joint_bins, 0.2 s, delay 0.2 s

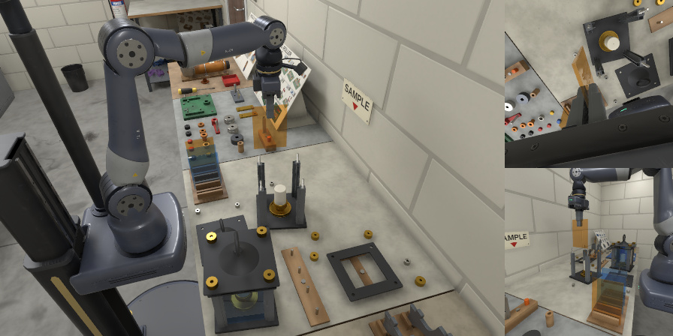R joints -15 21 70 0 89 25, 485 114 1182, 0 0 -100, -18 -98 0, 4. Torso joints 535. Base. Camera 257 -685 1652, 16 76 -63, 97 -24 -5

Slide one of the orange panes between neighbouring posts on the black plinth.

129 130 134 128 120 128 0 128 128 128 128
